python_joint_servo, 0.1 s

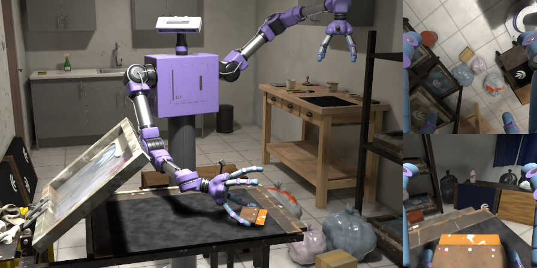R joints 27 -1 63 96 -59 66, 804 -42 104, 63 77 -13, 49 -52 -70, 195, tips 0 -114 176, 114 0 176, 2 120 173, -119 -3 174. L joints 1 131 71 -98 130 -151, 432 663 578, 0 0 -100, 0 -100 0, 195, tips 0 110 179, 110 0 179, 0 -110 179, -110 0 179. Camera 2273 -980 795, -87 42 -25, 44 90 -1
right.servo_j([0.470, -0.020, 1.095, 1.667, -1.026, 1.153])
right.gripper.move(0.195)
right.move_thumb(0.000, -0.114, 0.176)
right.move_index(0.114, 0.000, 0.176)
right.move_middle(0.002, 0.120, 0.173)
right.move_ring(-0.119, -0.003, 0.174)
left.servo_j([0.018, 2.280, 1.240, -1.708, 2.262, -2.642])
left.gripper.move(0.195)
left.move_thumb(0.000, 0.110, 0.179)
left.move_index(0.110, 0.000, 0.179)
left.move_middle(0.000, -0.110, 0.179)
left.move_ring(-0.110, 0.000, 0.179)

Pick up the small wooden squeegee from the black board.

right.servo_j([0.394, 0.015, 1.192, 1.699, -1.063, 1.190])
right.move_middle(-0.010, 0.108, 0.178)
right.move_ring(-0.109, 0.009, 0.178)
left.servo_j([0.016, 2.282, 1.241, -1.706, 2.260, -2.641])
